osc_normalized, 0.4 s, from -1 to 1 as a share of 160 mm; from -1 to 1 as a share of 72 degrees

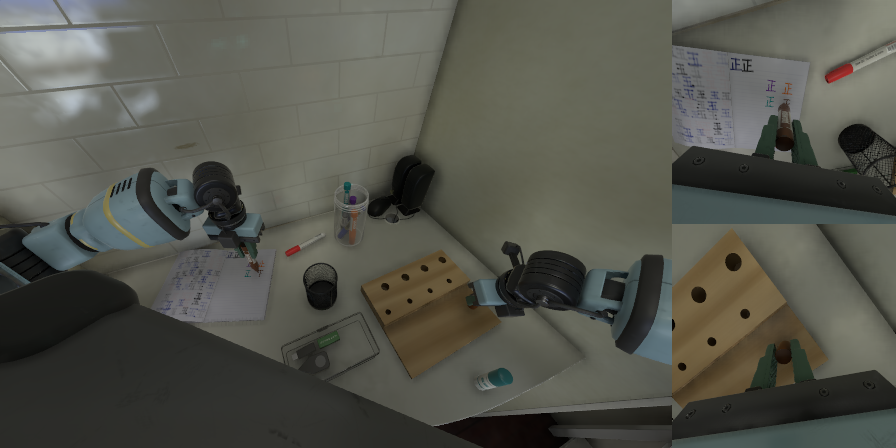R 506 -224 47, 24 8 -97, 33 -94 0, 20. L 417 340 105, -1 0 -100, 25 -97 0, 19. Base. Head 19 48. Camera 183 26 572, 63 22 -74, 32 -95 0

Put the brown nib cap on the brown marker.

[-0.001, -0.002, 0.117, 0.000, 0.000, 0.000, 1.00, -0.057, -0.021, -0.014, 0.000, 0.000, 0.000, 1.00, 0.000, 0.000, 0.000, 0.000, 0.000]
